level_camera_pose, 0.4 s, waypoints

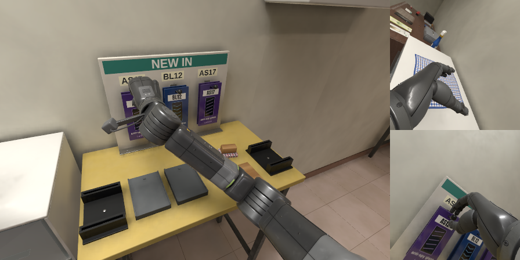R -170 253 550, -34 57 75, -24 -82 52, 19, tips 14 30 125, 24 63 126, 6 65 126, -10 42 57, -22 40 52. L -515 281 285, -39 18 90, 92 -1 40, 96, tips 15 12 123, 21 -105 124, 4 -106 126, -13 -107 122, -28 -105 102. Base. Head -24 29. Camera 501, 2 56 83, 100 -4 0
R457563387466557575476418552019t500500500i500500500m500500500r500500500l500500500 L371570321461518590592499540096t500500500i500500500m500500500r500500500l500500500 B500500500 E500500

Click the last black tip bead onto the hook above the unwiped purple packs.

R458563387i500502500m500499500r500499505l500499505 Li500499500m500501500
